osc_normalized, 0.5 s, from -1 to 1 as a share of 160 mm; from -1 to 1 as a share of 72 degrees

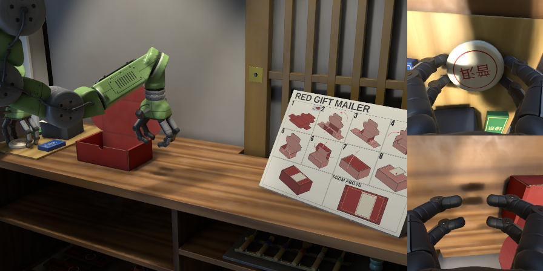R 463 -303 102, 7 7 -99, -3 100 7, 32, tips 18 -24 130, 18 23 130, -18 24 131, -18 -23 130. L 456 294 25, 0 0 -100, -3 100 0, 82, tips 19 49 147, 18 -49 147, -18 -50 147, -18 49 146. Base. Camera -675 -1100 572, 83 46 -31, 48 -88 -2

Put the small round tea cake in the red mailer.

[-0.002, 0.000, 0.001, 0.000, 0.000, 0.000, 0.49, 0.000, 0.000, 0.000, 0.000, 0.000, 0.000, 0.000, 0.000, 0.000, 0.000, 0.000, 0.000, -0.002, 0.000, 0.001, 0.000, 0.000, 0.000, -0.02, 0.000, -0.032, 0.001, 0.000, 0.100, -0.008, 0.000, 0.098, -0.009, 0.000, -0.106, -0.011, 0.000, 0.000, 0.000]
